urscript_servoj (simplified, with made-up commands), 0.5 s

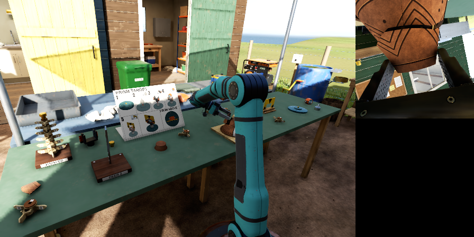R joints 31 14 103 -55 106 131, 478 -456 114, -83 -42 -36, 44 -90 4, 66. Base. Camera -80 592 599, 63 -66 -41, -71 -70 3
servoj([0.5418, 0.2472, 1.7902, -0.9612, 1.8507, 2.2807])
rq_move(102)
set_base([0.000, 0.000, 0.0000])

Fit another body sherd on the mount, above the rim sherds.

servoj([0.5462, 0.2618, 1.8230, -1.0416, 1.8917, 2.2935])
rq_move(128)
set_base([0.000, 0.000, 0.0001])
